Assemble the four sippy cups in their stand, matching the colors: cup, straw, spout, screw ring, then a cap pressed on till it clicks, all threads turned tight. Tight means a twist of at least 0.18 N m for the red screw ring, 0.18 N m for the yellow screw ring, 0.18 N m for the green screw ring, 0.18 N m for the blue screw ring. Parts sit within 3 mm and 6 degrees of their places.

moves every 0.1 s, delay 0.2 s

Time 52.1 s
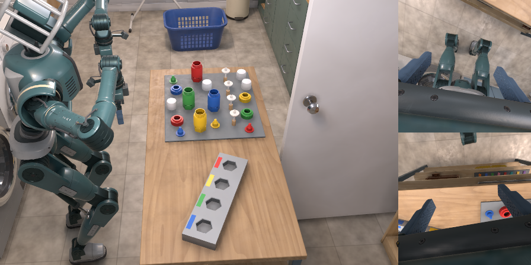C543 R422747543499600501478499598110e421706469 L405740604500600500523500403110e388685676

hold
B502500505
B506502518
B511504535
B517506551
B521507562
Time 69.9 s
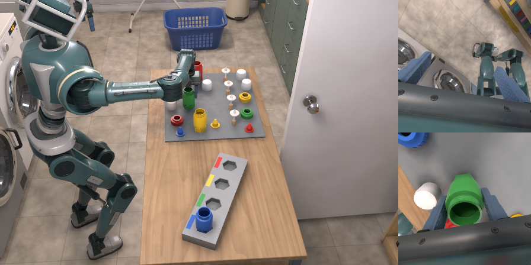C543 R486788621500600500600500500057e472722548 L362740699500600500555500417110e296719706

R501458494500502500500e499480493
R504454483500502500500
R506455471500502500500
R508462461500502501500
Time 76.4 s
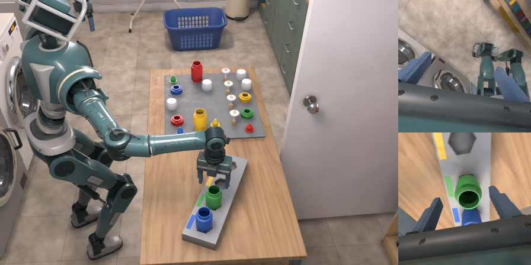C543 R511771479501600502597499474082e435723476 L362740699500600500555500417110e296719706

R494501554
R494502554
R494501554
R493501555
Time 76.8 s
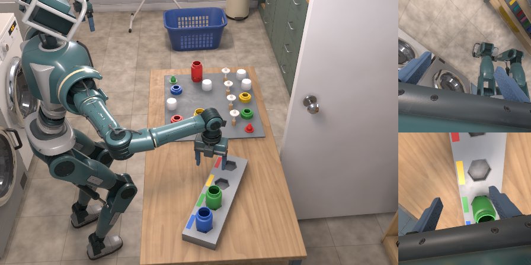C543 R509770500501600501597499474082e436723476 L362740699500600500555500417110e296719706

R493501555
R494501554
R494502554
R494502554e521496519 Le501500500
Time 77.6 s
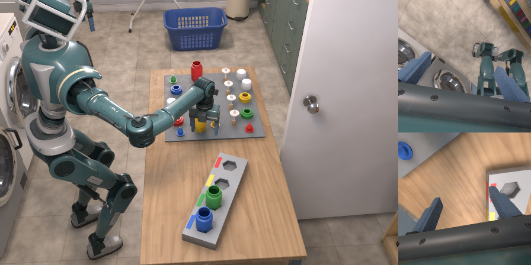C543 R503771546501600501597499474082e451722488 L362740699500600500555500417110e296719706

R494501554
R494501551e520496535
R494502544e516495531
R496501534
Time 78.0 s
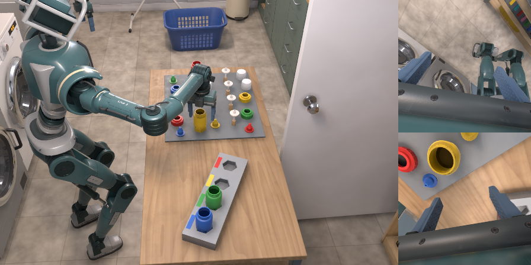C543 R500772569501600500597500474082e461721502 L362740699500600500555500417110e296719706

R497501523
R499501513
R499501506
hold
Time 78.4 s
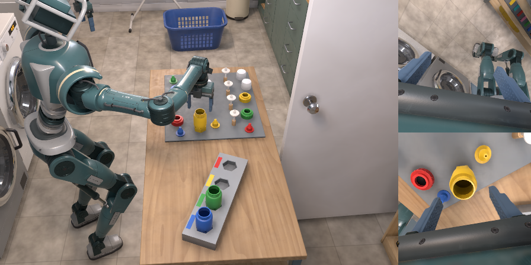C543 R499772582500600500597500474082e466720513 L362740699500600500555500417110e296719706

R500500500
hold
R500502499
R500508499
R501516500
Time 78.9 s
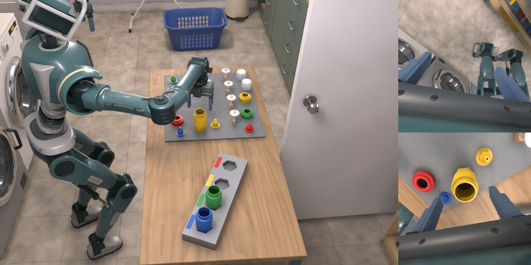C543 R499772583501600500597500474082e467720514 L362740699500600500555500417110e296719706

R501523500
R501526500
R500525500
R500521500500500501483
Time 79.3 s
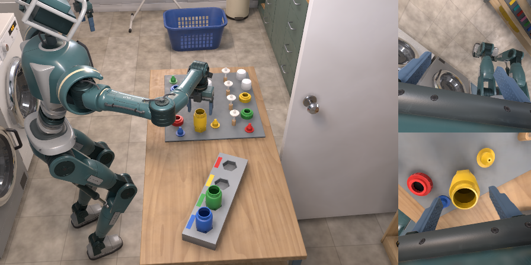C543 R499780582500600500597500474082e467722514 L362740699500600500555500417110e296719706

R500516499
R500509500500500500478
hold
hold
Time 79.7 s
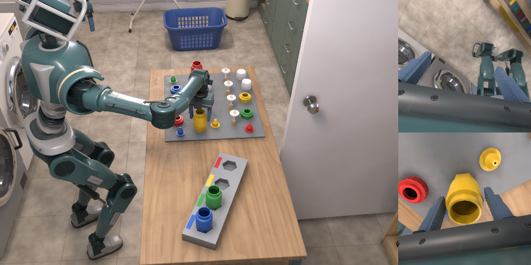C543 R499788582499600500597501474062e467725514 L362740699500600500555500417110e296719706

R500499500500500500494
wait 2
R500491500
R500480500
R501469498500499500500
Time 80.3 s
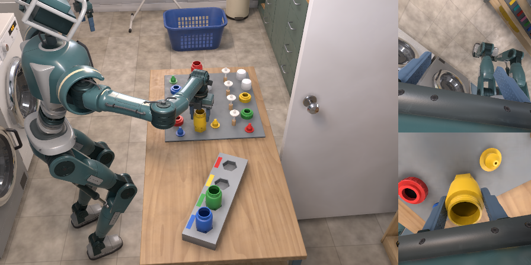C543 R499788582500600500597500474057e467725514 L362740699500600500555500417110e296719706

R502464493
R506467481
R508475468
R511483457
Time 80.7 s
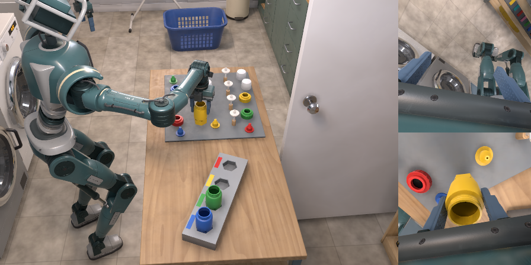C543 R500775580500600500597500475057e467722513 L362740699500600500555500417110e296719706

R513487450
R514489447
R514489446
R514489446499500500500
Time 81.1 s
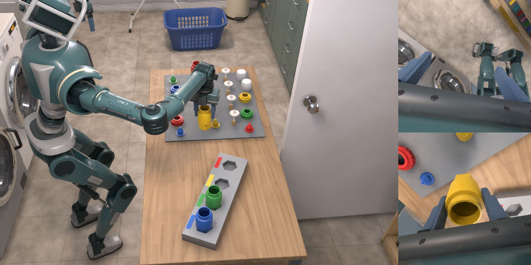C543 R504768561500600501597500475057e461720502 L362740699500600500555500417110e296719706

R514489446
R514489447
R514489447499499501500
R514489447
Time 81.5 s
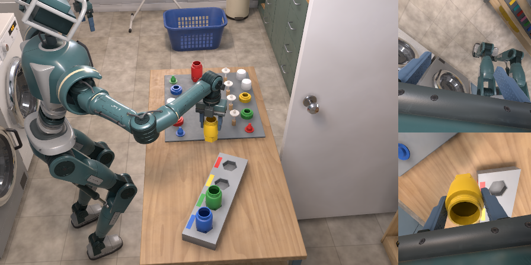C543 R510763539500600500597500475057e454721492 L362740699500600500555500417110e296719706

R514489447
R514489447
R513490449
R511495455
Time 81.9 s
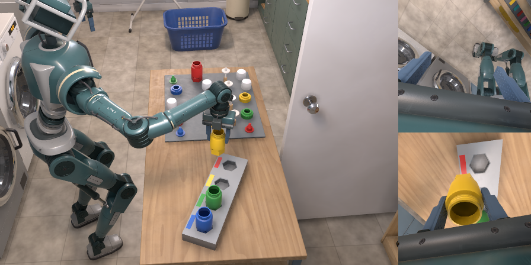C543 R516758516499600500597501476057e449721487 L362740699500600500555500417110e296719706

R509503464
R506518478500499500500
R503532488
R501538495
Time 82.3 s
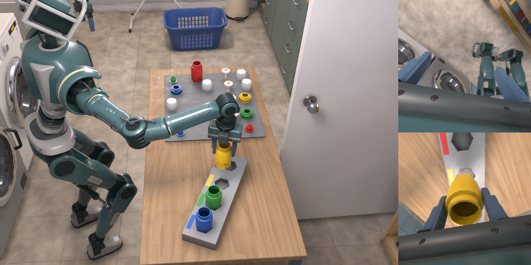C543 R521758499500600501597500477057e448720486 L362740699500600500555500417110e296719706

R500536499
R499527501
R499517500500499500500
R500508500
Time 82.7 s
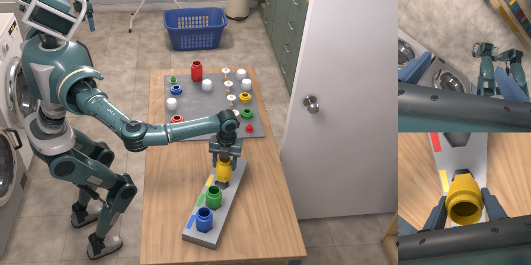C543 R521773497500600500597500477057e447723484 L362740699500600500555500417110e296719706

hold
hold
hold
R498504501500501499500
R497508501501502499500
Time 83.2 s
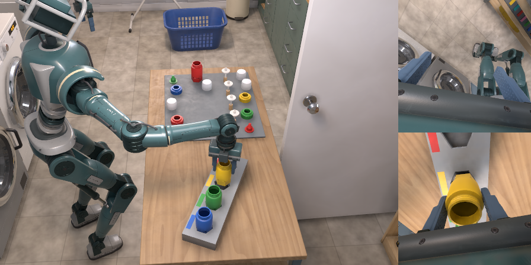C543 R521776497500600500598500478057e447723484 L362740699500600500555500417110e296719706

R497512501
R499514500
R500515500
R500515500
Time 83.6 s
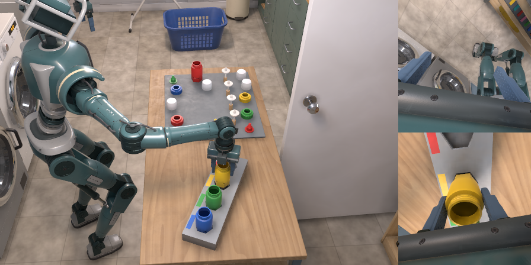C543 R520780497500600501597500476057e446724483 L362740699500600500555500417110e296719706

R500513501
R500508501
hold
R500501500
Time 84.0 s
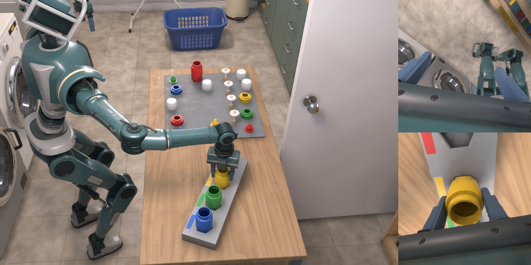C543 R520786497501600501597500476057e446724483 L362740699500600500555500417110e296719706

hold
hold
R500501501500500500513
hold
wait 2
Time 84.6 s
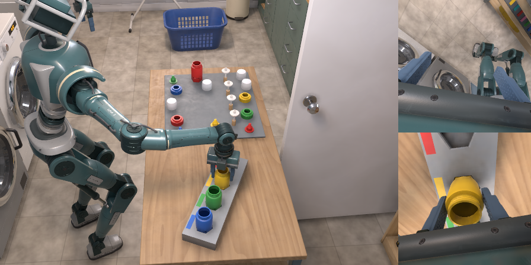C543 R520786497501600501597499476063e446724483 L362740699500600500555500417110e296719706

R500496499
R501490499
R501483500
R500476500
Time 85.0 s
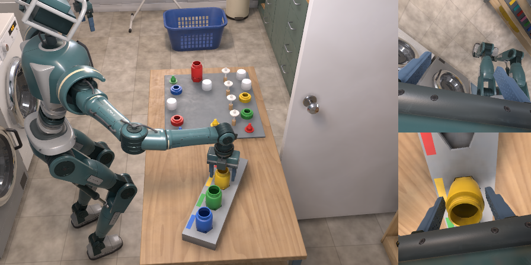C543 R520786497501600501597500476070e446724483 L362740699500600500556500417110e296719706

R500473500
R500474500
R500479501
R500486500
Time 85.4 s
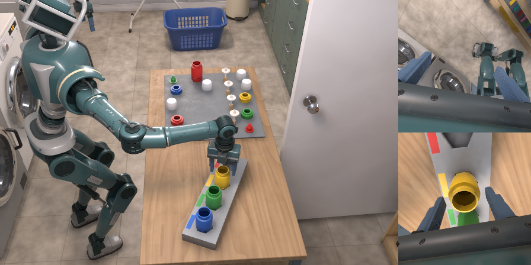C543 R520777497501600501597499476070e446723483 L362740699500600500555500417110e296719706

R500492500
hold
hold
hold
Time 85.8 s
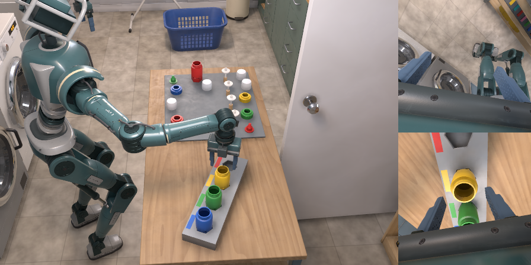C543 R520770497501600501597499476070e446723483 L362740699500600500555500417110e296719706

hold
hold
R500501500
hold
R500501500
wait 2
